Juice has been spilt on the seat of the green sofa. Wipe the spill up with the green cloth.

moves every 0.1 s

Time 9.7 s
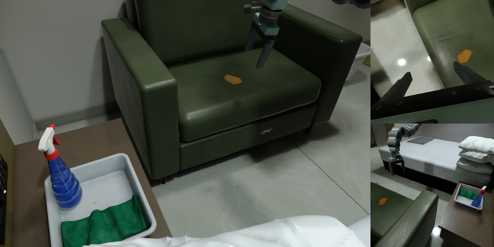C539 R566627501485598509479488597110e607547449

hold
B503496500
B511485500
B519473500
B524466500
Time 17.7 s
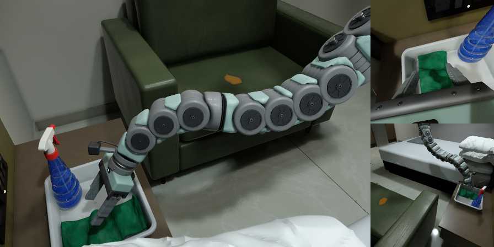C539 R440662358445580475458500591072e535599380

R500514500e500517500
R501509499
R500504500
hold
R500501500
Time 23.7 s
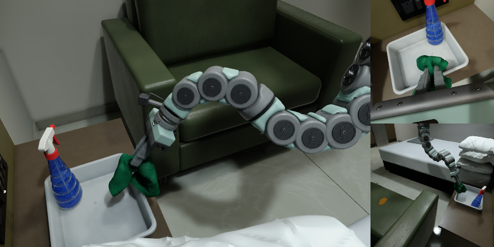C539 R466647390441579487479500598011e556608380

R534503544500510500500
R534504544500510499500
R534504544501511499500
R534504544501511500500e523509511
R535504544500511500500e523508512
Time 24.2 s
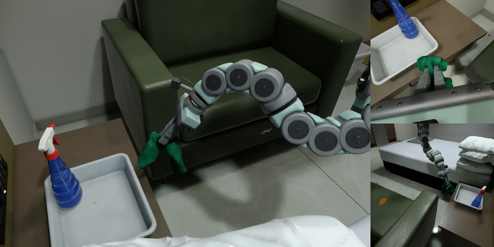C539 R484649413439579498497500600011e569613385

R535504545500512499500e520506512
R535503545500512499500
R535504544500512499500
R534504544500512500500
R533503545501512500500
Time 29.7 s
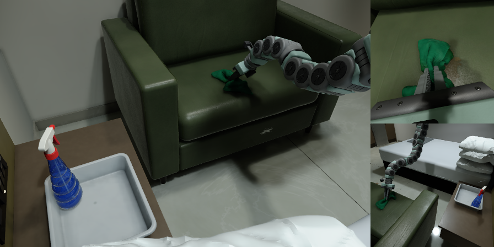C539 R553678547462580547577500563011e596616458

R470502515
R485502525
R503501531
R521501528
R532501523
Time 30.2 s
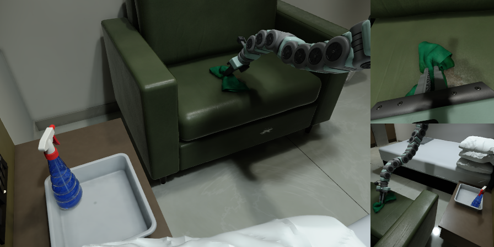C539 R552678560461579547577500563011e596608472

R538501513
R539502504
R533503490
R526502479
R509503471
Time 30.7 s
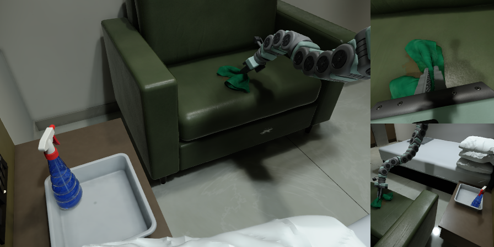C539 R569678557461579547577500563011e606612469

R491503469
R476503472
R468503478
R463503487
R461503496
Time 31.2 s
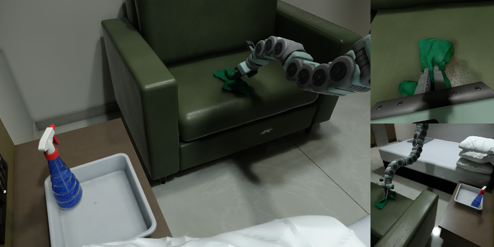C539 R555678547462579547578500563011e597617458

R467502509
R477502521
R494501529
R512501530
R528501525
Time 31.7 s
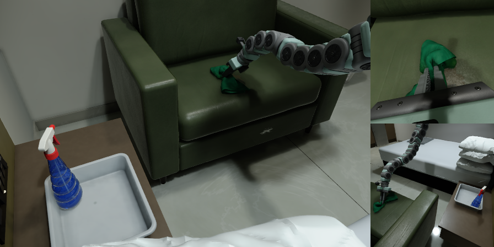C539 R551678559461579547577501564011e595609471

R535501518
R538501508
R537502498
R528502484
R518502473
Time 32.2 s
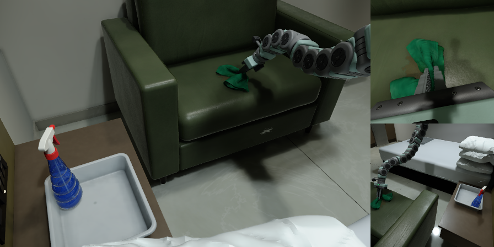C539 R568678559461579547577500563011e606611471

R499503468
R483503470
R472503472
R468503474499499500500
R467503474500497501500
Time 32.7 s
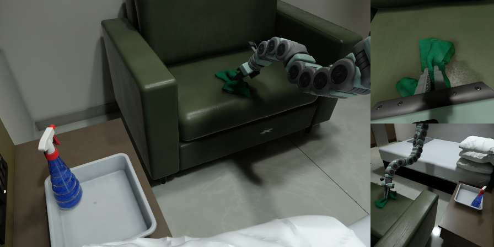C539 R558678545461579547577500564011e599618456

R467503475500496501500
R466502474499495501500
R465502474499493500500
R466503474500493500500
R468503474500494501500
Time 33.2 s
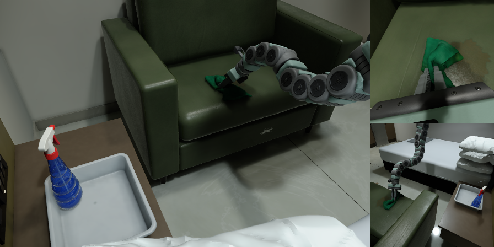C539 R541678532456579544570499572011e590619448

R471503476499494501500
R474503480499495500500
R483502487
R492502492
hold
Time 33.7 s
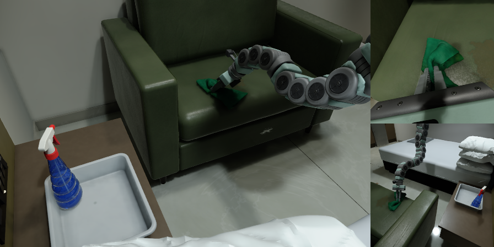C539 R533678526454579541566500575011e586620443

hold
R499492495
R498482490
R496470486500499500500
R495462484500498500500
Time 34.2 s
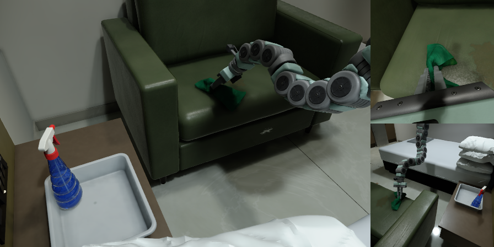C539 R532668521453579541566500575011e584618440

R494458476500495500500
R493460467500493500500
R491469457499492500500
R489479451499491500500
R488489447499490500500
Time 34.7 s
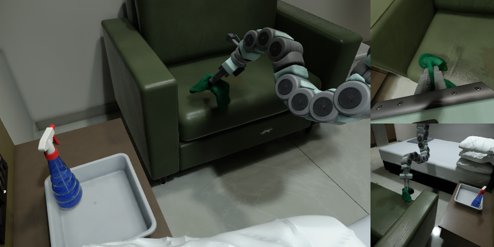C539 R528652500449578535556500583011e580613427

R488497445499490499500
R486499445500489500500e504505467
R484500445500488500500e506505469
R482499445500488500500e504503470
R479498446499488500500e502502473
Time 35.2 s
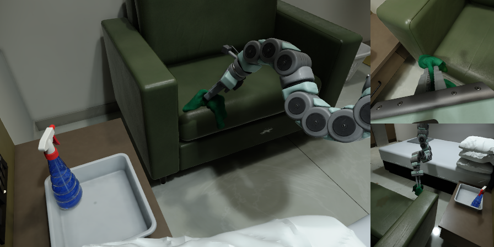C539 R520651471443579524539500592011e582615409

R477499447499488500500
R476498449500488500500
R474498450500487500500
R472498450500487500500
R470497452499487500500e493499487
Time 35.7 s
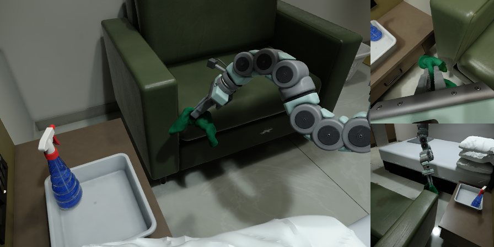C539 R506650443440579511518500598011e581615396

R469497453499487500500e491498490
R468497455500487500500e487497490
R467497455500488500500e484497490
R466497455499488500500
R466496456499488501500
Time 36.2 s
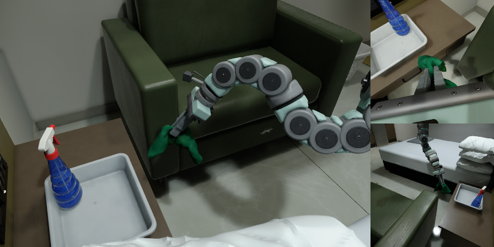C539 R489649419440580497496500600011e573614390

R465496456499488501500
R466497456500488500500
R466496456500488500500
R466496456500489501500e478493493
R467497456499490501500
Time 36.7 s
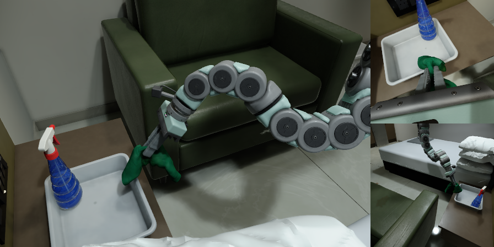C539 R470647394442580485476500597011e560610385

R468497456499490500500
R466496457500490500500
R466497457500491501500
R467500457499492501500
R468504459499493501500
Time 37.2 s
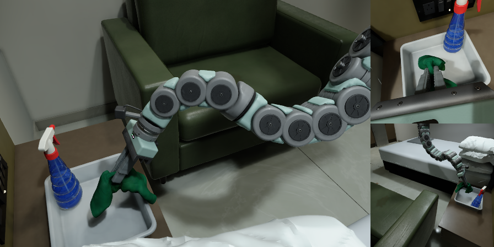C539 R452647371445580476461501592011e546603379

R471513465500495501500
R476524471500497501500
R485537478
R490546486
R494547494
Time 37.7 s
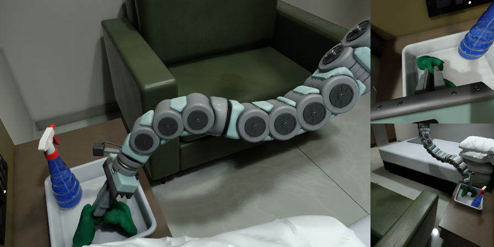C539 R442665358446580474457500590011e538603378

R497543498
R500535499
R501526501
R500514502
hold
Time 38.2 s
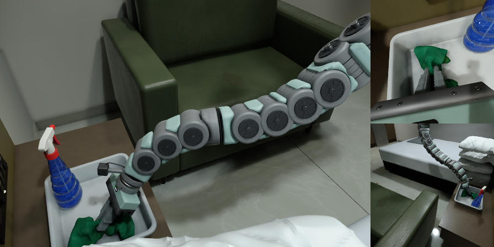C539 R441679357445580474458500591011e536607382

hold
hold
R500500500500500500521
hold
hold
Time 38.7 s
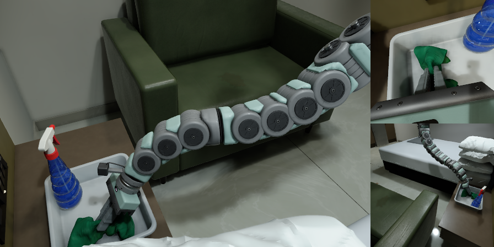C539 R441678357445580474458500591018e536607382

hold
hold
hold
R500499500500499500540
R503494501
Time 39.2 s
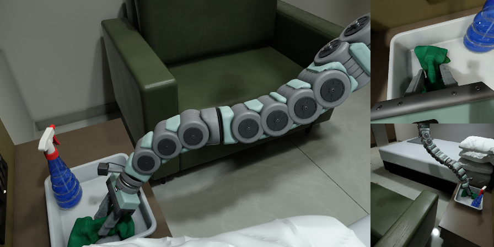C539 R442678357446580474457500590045e536607382

R506487503
R511480504
R514472507
R518463509
R521459510
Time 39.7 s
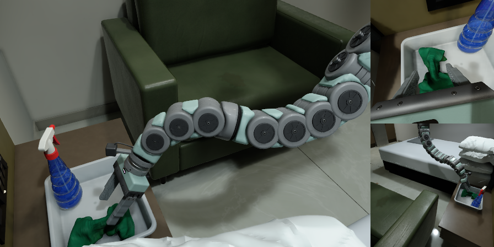C539 R449663361445580474457500590072e544608377

R520459509
R518463508500500499500
R514471507
R510478505
R505487503
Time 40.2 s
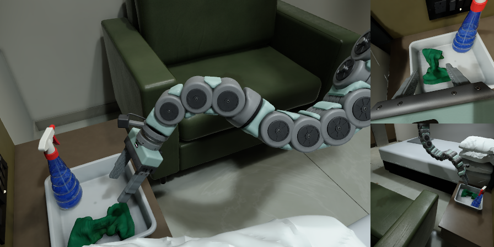C539 R457646365445580474457500590072e549604374

hold
hold
hold
hold
hold
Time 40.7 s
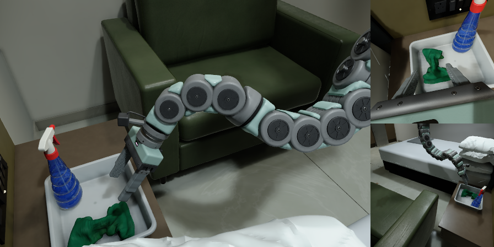C539 R457646365446580474457501590072e549603374

hold
hold
hold
hold
hold
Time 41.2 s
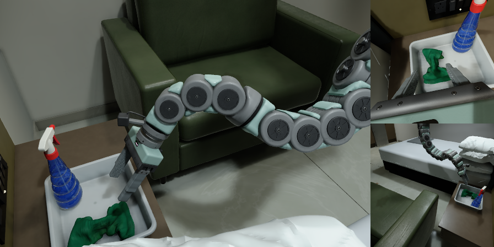C539 R457646365446580474457501590072e549603374

hold
hold
hold
hold
hold
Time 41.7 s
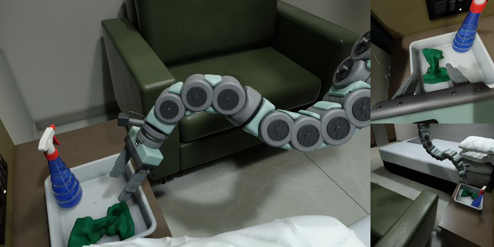C539 R457646365446580474457501590072e549603374

done
